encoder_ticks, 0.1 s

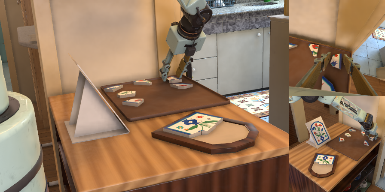R joints -49 79 47 50 37 95, 696 1002 38, -8 62 -78, 99 13 0, 58. Torso joints 180. Camera 151 -516 439, 26 92 -29, 95 -29 -7
1492,2952,2577,2615,2474,3128,58,180

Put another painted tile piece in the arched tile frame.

1492,2953,2574,2611,2478,3135,28,180
